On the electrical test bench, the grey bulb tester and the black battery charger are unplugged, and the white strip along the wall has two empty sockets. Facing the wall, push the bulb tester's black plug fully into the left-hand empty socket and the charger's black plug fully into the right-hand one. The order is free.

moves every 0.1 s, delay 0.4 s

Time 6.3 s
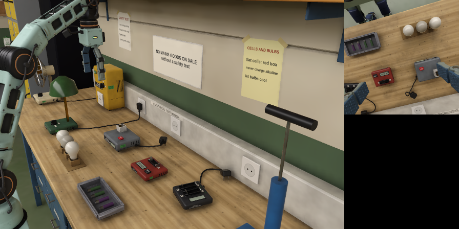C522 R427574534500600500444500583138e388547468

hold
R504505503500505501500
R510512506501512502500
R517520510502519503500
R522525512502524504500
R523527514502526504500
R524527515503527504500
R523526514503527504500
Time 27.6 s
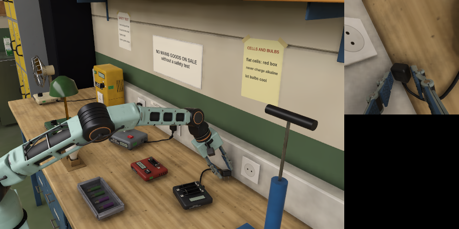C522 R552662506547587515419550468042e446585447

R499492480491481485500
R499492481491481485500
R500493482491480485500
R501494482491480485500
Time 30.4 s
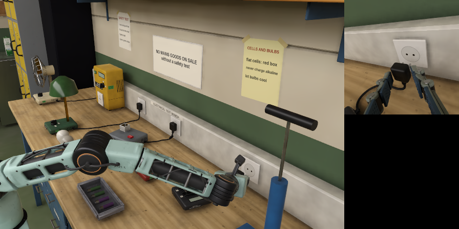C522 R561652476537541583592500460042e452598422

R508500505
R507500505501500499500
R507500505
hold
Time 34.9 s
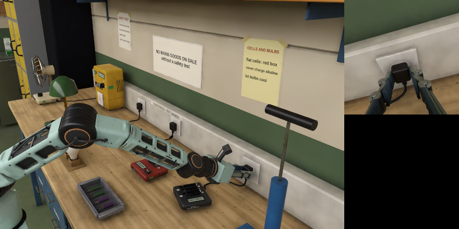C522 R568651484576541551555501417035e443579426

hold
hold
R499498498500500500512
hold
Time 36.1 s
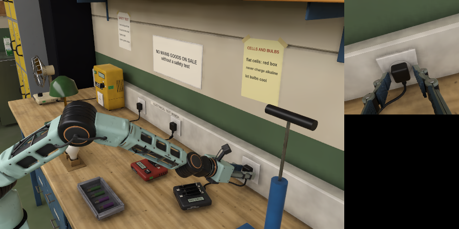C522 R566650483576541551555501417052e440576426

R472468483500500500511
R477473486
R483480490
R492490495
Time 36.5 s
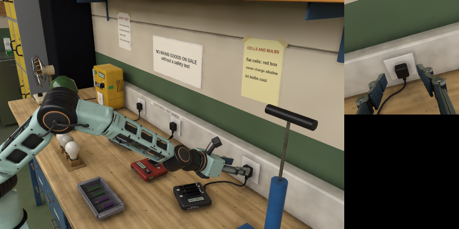C522 R555637475576541550555501416074e429564422

hold
R500501500
hold
hold
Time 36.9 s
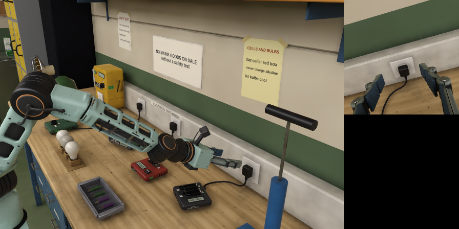C522 R547628471577541550554500416080e419556421

hold
hold
hold
hold
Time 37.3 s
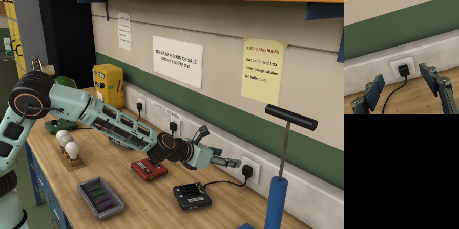C522 R547628471576541550555500416080e419556421

hold
hold
hold
hold
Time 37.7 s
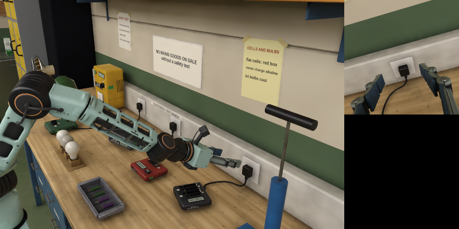C522 R547628471576541550555500416080e419556421

hold
hold
hold
hold
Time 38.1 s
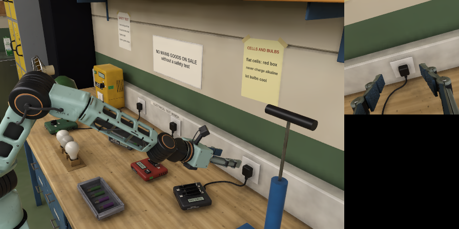C522 R547628471576541550555500416080e419556421

done
